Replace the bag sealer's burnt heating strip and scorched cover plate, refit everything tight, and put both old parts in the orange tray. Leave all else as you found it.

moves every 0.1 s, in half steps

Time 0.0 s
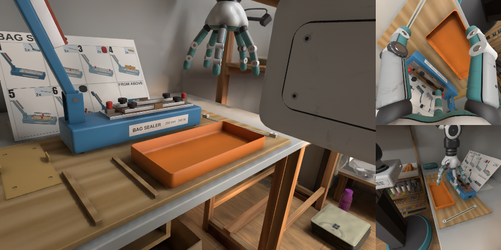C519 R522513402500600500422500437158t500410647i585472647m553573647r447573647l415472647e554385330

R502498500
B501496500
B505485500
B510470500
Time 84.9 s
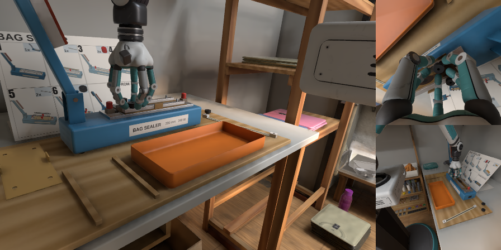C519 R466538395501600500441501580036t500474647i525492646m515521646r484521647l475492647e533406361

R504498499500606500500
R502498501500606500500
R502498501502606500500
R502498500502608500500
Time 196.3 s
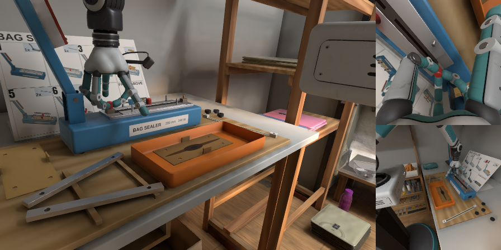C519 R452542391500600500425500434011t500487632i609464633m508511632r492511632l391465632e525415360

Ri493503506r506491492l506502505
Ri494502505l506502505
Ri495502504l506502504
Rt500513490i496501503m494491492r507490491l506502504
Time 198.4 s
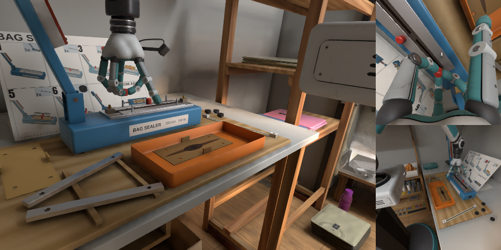C519 R463534397499600500425500434011t500488633i600468640m508511632r492512633l411471645e534406361

R567518529
R544540520500500498500t500512490m493490491r507488490
R523550509
R509540504
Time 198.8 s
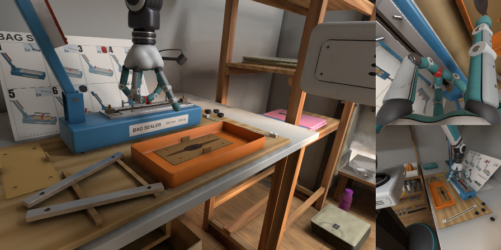C519 R473541402500600499425500434011t500488633i600468640m508511632r492512633l411471645e535407365

R504524501t500509493m495492494r505491493
Rt500503498m498497498r502497498
R504500499t500499500m500501500r500501500
hold
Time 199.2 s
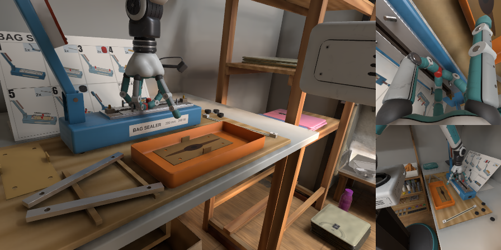C519 R473544402500600500425500434012t500487633i600468640m508511633r492512633l411471645e534408366

Rt500499500m501501500r500501500
Rr499501500
Rt500497499m502502499r498502499
Rt500492499i504499497m504506499r495505499l492498496
Rt500491499i508497493m505506500r496505500l487496493
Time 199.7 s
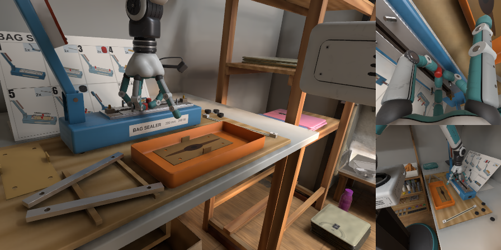C519 R473544402500600500425500434022t500481632i601467639m511515632r489516632l407470643e534408366

Rt500495500m503504501r497503501l487496492
Ri506498495l487496491
Ri505498496l489496492
Rl491497493
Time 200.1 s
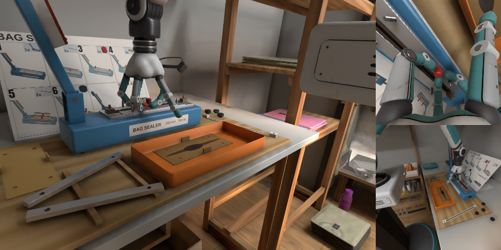C519 R473544402500600500425500434029t500478632i605466636m513518633r487518633l391465633e534408366

Rt500499500i509497492m501501500r499501500l494498495
R502490500t500497500i507498494m502502500r499502500
R502480501i504499496l497499497
R507464502i502500498l498499498
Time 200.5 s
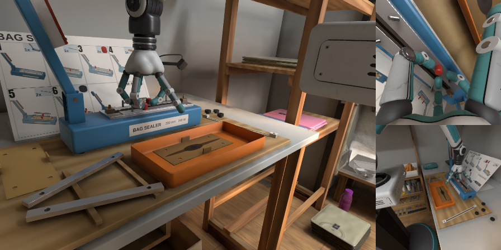C519 R473542402500600500425500434033t500475633i612464630m515520633r486520633l388464630e535407365

R513454509i501500499
R525450525
R539458540
R555474559
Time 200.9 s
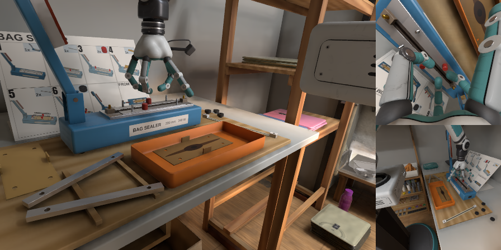C519 R478533408500600500425500434034t500475632i613463629m515520633r486520633l387463629e540402365

R565490573
R571500579
R570504578
R564506567
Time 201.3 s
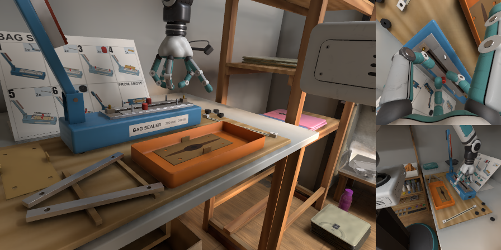C519 R493533425500600499425500434034t500475632i613463629m515520633r486520633l387463629e547402372

R550506554
R533504535
R519504520
R510502508
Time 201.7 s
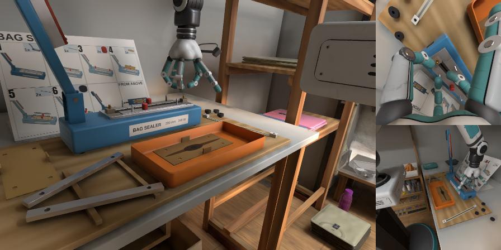C519 R498534432500600500425500434034t500475632i613463629m515520633r486520633l387463629e549403377

hold
hold
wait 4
R502508500500500502500
R502520500
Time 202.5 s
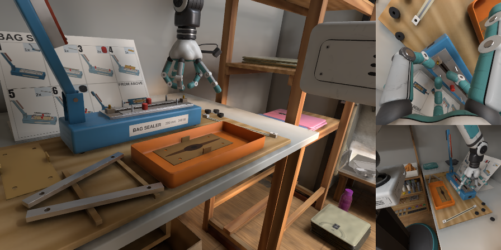C519 R498535432500600500425500434034t500475632i613463629m515520633r486520633l387463629e549403377

R502534501
R502540501
R504534499
R504522499
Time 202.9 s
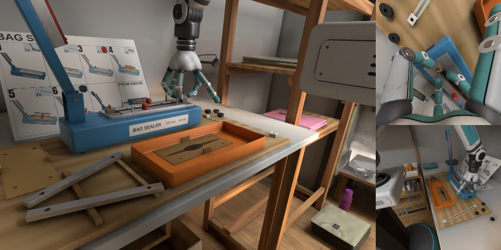C519 R498543432500600500425500434034t500475632i613463629m515520633r486520633l387463629e547407380

hold
R501504498r500501500
Rm499501500
R501500498t500504500m497498500r503497500
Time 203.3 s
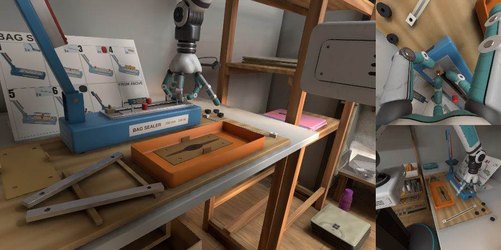C519 R499544432499600500425499434033t500475632i613463629m515519632r485519632l387463629e547408381

Rt500505500m496497500r503497500
Rt500505500r503496500
Rt500504500m497497500r503496500
Rt500504500m497497500r503496500
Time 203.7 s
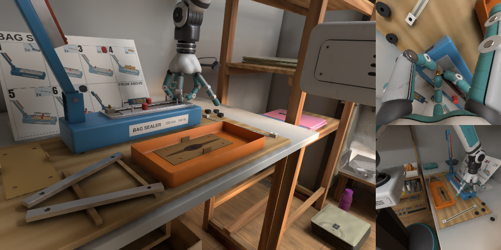C519 R498544432500600500425500434022t500481633i613463629m511515632r489515633l387463629e546408380

Rt500504500m497496500r503496500
Rt500499500m497496500r501500500
Rt500504497i499500501m498497498r503497497l501500501
Rt500511491i495501504m494492492r507491491l503501503
Rt500517486i494502505m492489488r509487487l506502506
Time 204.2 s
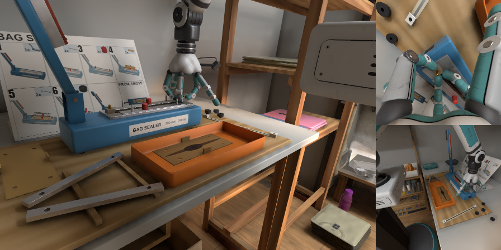C519 R498544432500600500425500434018t500482632i612464630m509513632r491513632l388463630e546408380

Rt500513490i494502505m494491491r507490491l507503507
Ri494502505m494491492l507503506
Ri494502505l507502505
Ri494502505r506489492l505502504
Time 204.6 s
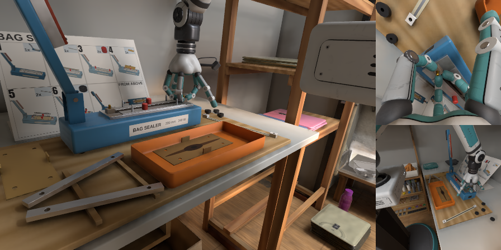C519 R498544432500600500425500434017t500482632i604466636m509513632r491513632l397467638e546408380

Ri494502504l503501502
R502494500i494502504
R502484500i495502503
R502476500i494502503l501500501
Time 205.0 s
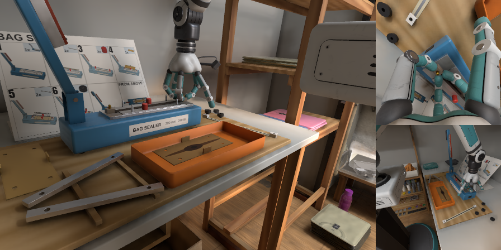C519 R498543432500600500425500434017t500482632i598468641m509513632r491513632l401468640e547407380

R502472500i495502503r506489491l503501501
R502472500i495502503l502501501
R502470500i495501502
R504476499i497501501l504501502
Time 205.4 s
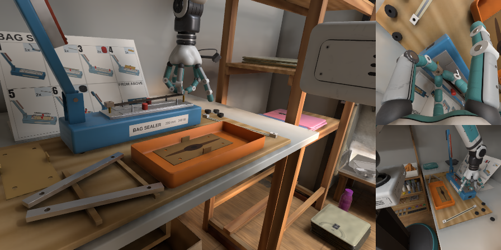C519 R498538432500600500425500434017t500482632i592470644m509513632r491513632l403469642e549404378

hold
Ri499500500
R502498500t500512491m494490491l504501502
hold
hold
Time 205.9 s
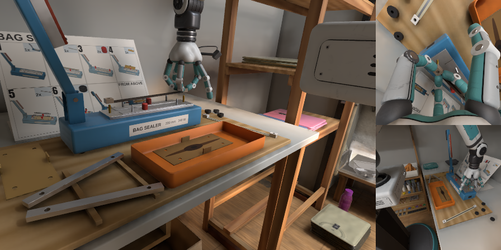C519 R498536432500600500425500434017t500482632i589471645m509513632r491513632l409470644e549403377

hold
hold
R504488499m495490491r505488491l502501500
R509478494
R521476478500502500500
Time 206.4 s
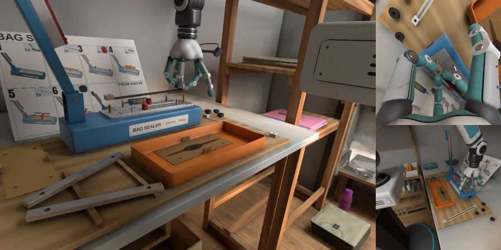C519 R499534431500600500425500434017t500482632i589471645m509513632r490513632l411471645e550402376

R536482462501502498500
R554498442501502498500
R569514428503504497500
R579526417503504495500
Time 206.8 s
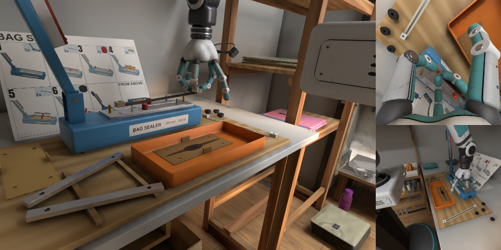C519 R511535418502600502423503436017t500482632i589471645m509513632r490513632l411471645e555395370

R580532415503504495500
R578534415503504495500
R577534418503504495500
R565536431
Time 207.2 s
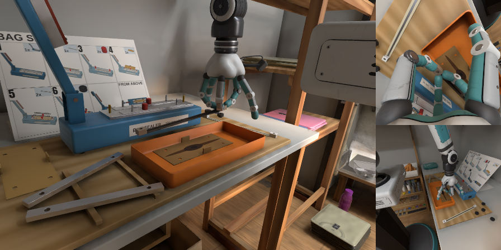C519 R528542401505600505422507438017t500482632i589471645m509513632r490513632l411471645e559390364

R551538446501502498500
R531538468
R517534484
R509526494
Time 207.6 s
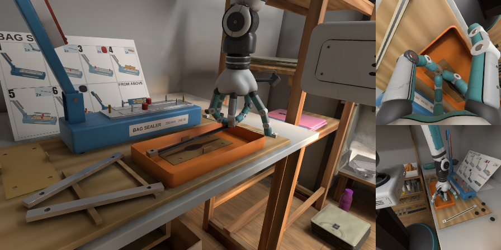C519 R533550395506600505421508439017t500482632i589471645m509513632r490513632l411471645e556392366

R503518497
R500514498
R497514495
R497514495500500500500
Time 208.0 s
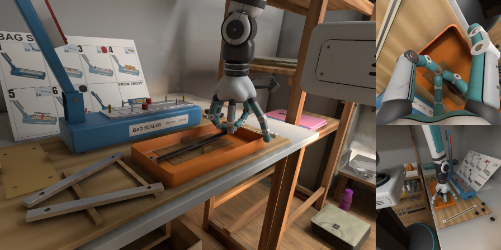C519 R533554394507600505421508439017t500482632i589471645m509513632r490513632l411471645e553395368

R497512497t500509494m496492494r504491494
R500506498t500503498m499497498r501497498
R501502498t500499500m500501500r500501500
hold
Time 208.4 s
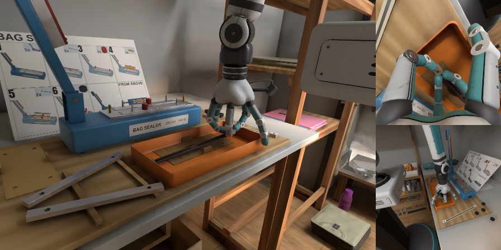C519 R532555394507600505421509439019t500481632i589471645m510514632r490514633l411471645e552396368

Rt500499500m501501500r499501500
Rr499501500
Rt500497500i503499499m503503500r497503500l497499499
Rt500496500m503504500r497504500
Ri506498497l494498497
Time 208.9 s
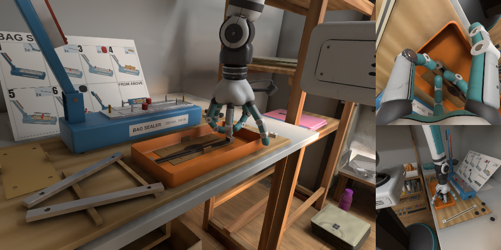C519 R532555394507600505421508439026t500478632i591470644m512516632r488517633l409471644e552396369

Rt500499500i512496493l487496492
Ri515495491l484495490
Ri515496490l486495490
Ri511497492l489496492
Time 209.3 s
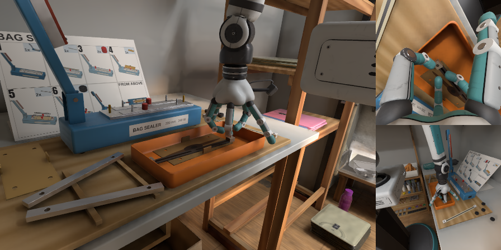C519 R532555394507600505421508439030t500477632i606465635m513518632r487518633l395466635e552396369

R502496500t500498500i506498494m501502500r499501500
R504488499i504499496m502502500r499502500l496499496
R506480501500504500500i504499496
R520474507500518500500i502499498
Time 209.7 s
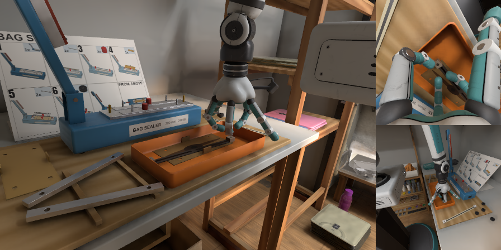C519 R532553394507600505421509440033t500475633i609465633m514520632r486520633l390464631e553395367

R537470518498538500500i502499498l496499496
R564478528499564502500i502499498l496499496
R586490539499588506500i504499496l496499496
R603500543500604508500l496498496
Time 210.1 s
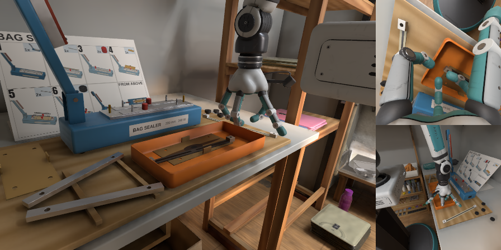C519 R544549399506600501402506480034t500475632i609464632m515520632r486520633l390465632e563391370

R608504546500610508500l496498496
R599508542501602506500i502499498
R582510533503584503500
R557508521502558501500
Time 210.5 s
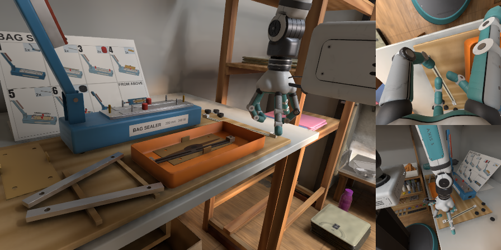C519 R564551409500600499414501551034t500475632i609464632m515520632r486520633l388463630e575392377

R534506512502534500500i504499496
R514504505502514500500
hold
hold
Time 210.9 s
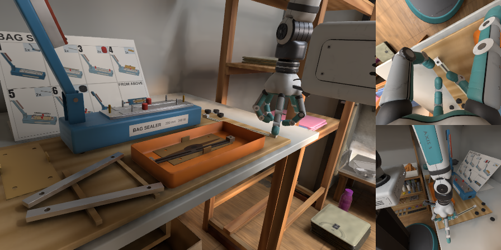C519 R568552410500600500423500564034t500475632i610465632m515520632r486520633l388463630e578393379

R502498500i502499497
hold
hold
Ri502499498
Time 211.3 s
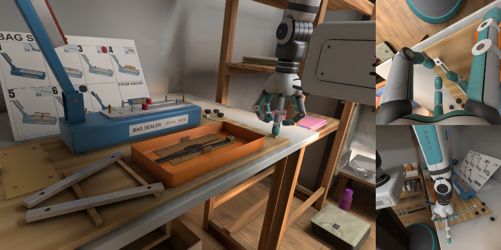C519 R568552410500600500423500563034t500475632i608465634m515520632r486520633l388463630e578393379

Ri502499498
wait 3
R502510500
R500520500
R500534500
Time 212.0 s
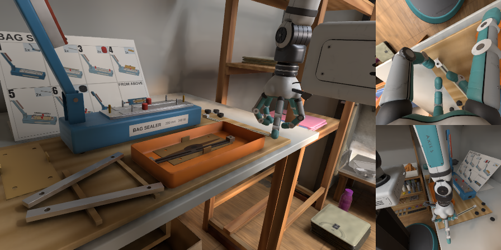C519 R568555411500600500423500563034t500475632i608465634m515520632r486520633l388463630e577394381

R500542502
R500536502
R502524500
R501510498
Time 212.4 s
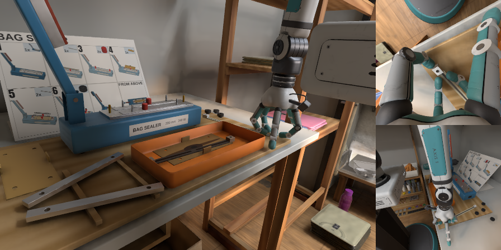C519 R568562411500600500423500563034t500475632i608465634m515520632r486520633l388463630e575400388

hold
hold
Rt500503500i505499495m498498500r502497500l499500499
Rt500505500m497496500r503495500
hold
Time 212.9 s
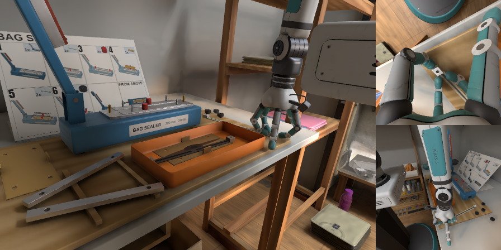C519 R568562411500600500423500563030t500477632i608465633m514519632r487518633l389464631e575400388

Rt500504500m497496500r503495499
Rt500504500m497496500r503495499
Rt500504500m497496500r503496500
Rt500499500m497496500r501500500
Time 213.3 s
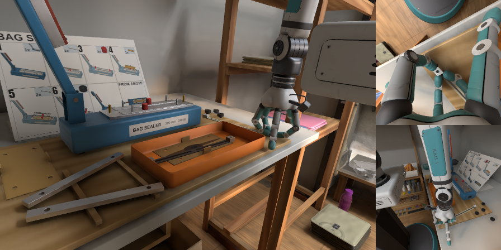C519 R568562411500600500423500563019t500482633i608465633m510514633r490514633l389464631e575400388

Rt500501499m500500499r501499499
Rt500508494i503499497m496495495r504494494l500500499
Rt500515489i500499500m493490490r508488490l503501502
Ri496501503l506502505
Rt500513491i495502504m493490492l505502504
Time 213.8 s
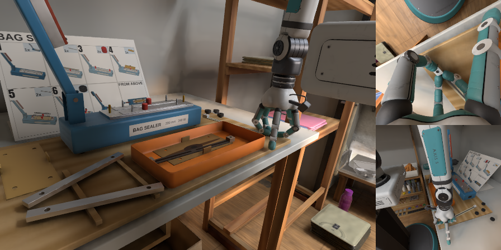C519 R568562411500600500423500563018t500483632i607465634m510514632r491514632l395466636e575400388

Ri494502504l504501503
Ri494502504
Ri494502504l501500500
Ri493502504
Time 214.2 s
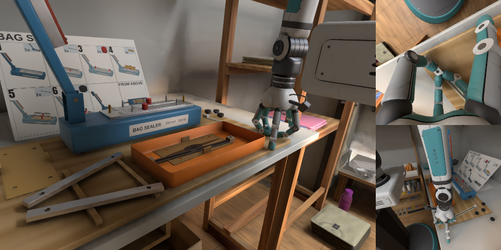C519 R568562411500600500423500563017t500483632i601467639m510514632r491514632l401468641e575400388

hold
R502496500500500500500i493502504l497499498
R502488500
R502470500i493502504
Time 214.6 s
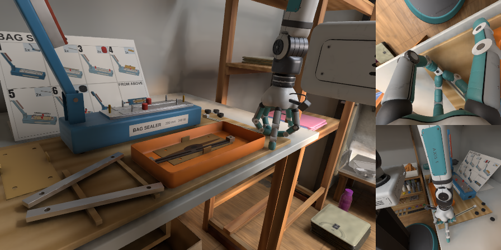C519 R568561411500600500423500563018t500483632i595469642m509514632r491514633l403468642e575399388

R501450498
R501428498
R501410498i497501501r507488490
R496408501500496500500t500513490m493489490r507487489
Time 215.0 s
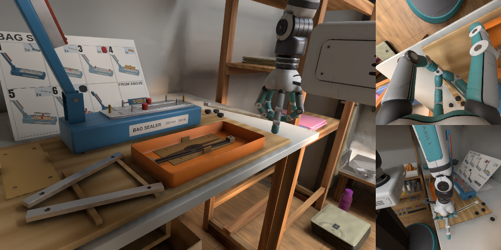C519 R568547411500600500423500563018t500483632i591470645m509514632r491514633l402468641e579389374

R486418503500490500500t500515488m492487489r508486488
R471436509498482500500t500516486m491486487r509484486
R458460514498476500500t500517485m491485486r510484485
R447480519500470500500
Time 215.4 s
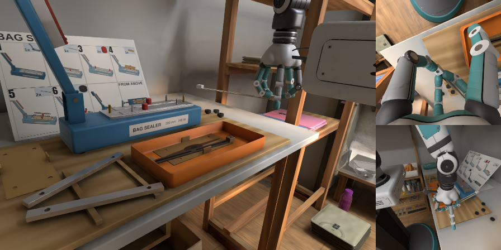C519 R563533412500600500416500554017t500483632i589471645m509514632r491514633l402468641e580384363

R439494521500464500500
R435500520500462502500
R435502522500462502500
R437500521500462502500
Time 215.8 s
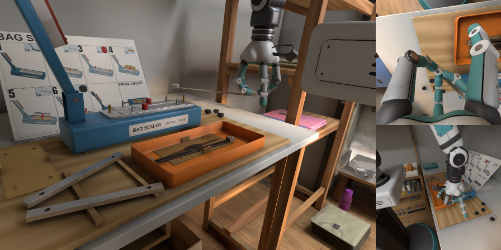C519 R549533417501600500404500529017t500483632i589471645m509514632r491514633l402468641e574386365

R437500520500462500500
R435500520500462502500
R435500520500462502500
R437500521500462502500
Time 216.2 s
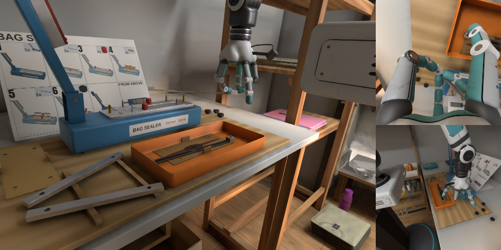C519 R534533421501600500400501501017t500483632i589471645m509514632r491514633l402468641e568389369

R437500521500462500500
R437500520500462502500
R437500520499462502500
R437500521500462502500
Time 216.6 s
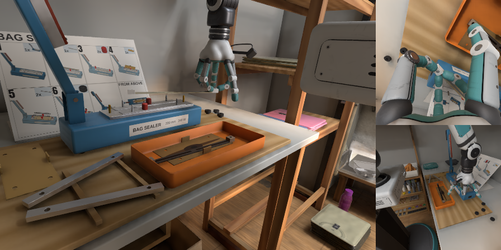C519 R520533426501600500404501473017t500483632i589471645m509514632r491514633l402468641e561394372

R435500522500462502500
R437500520500462502500
R439500519500462500500
R447502517500466500500
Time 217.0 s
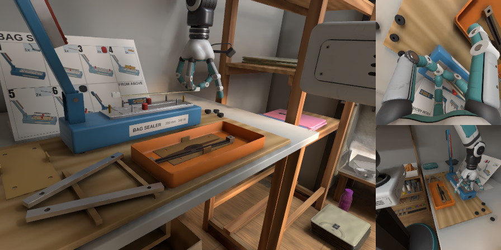C519 R506534430501600500415501447017t500483632i589471645m509514632r491514633l402468641e553399375

R456504515500474502500t500517486r509483485
R472504511500482502500
R485504506500490502500
R494502501500496502500
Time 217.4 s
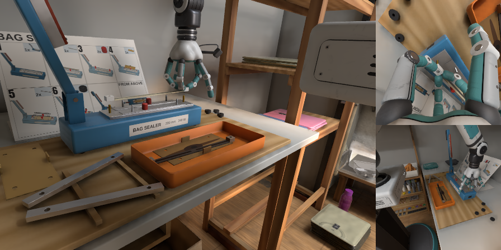C519 R499535432501600500424501435017t500483632i589471645m509514632r491514633l402468641e549403377

hold
hold
hold
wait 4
R502500500
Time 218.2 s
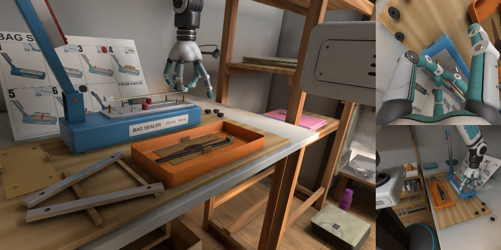C519 R498535432500600500425500434017t500483632i589471645m509514632r491514633l402468641e549403377

R502504501498498500500
R504508501
R504510501
R504510499
